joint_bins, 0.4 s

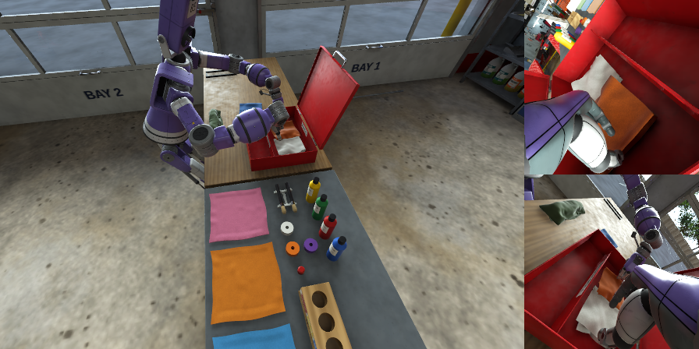R joints 80 73 -49 90 114 -80 -80, 472 -342 1063, 24 0 -97, 0 100 0, 21, tips 15 22 124, 15 72 126, 7 43 74, -10 40 66. L joints 92 18 -84 72 82 -55 -46, 566 -24 910, 25 15 -96, 0 99 15, 13, tips 15 -27 124, 15 -67 125, 7 -44 75, -10 -40 66. Torso joints 475. Base. Camera 262 -1125 1734, 10 64 -76, 98 -18 -2

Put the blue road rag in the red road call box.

128 128 128 128 128 128 128 55 128 128 128 128 128 128 128 128 128 128 128 128 136 136 133 146 129 117 139 47 128 130 128 128 127 128 128 128 128 128 128 128 128 128 128 128
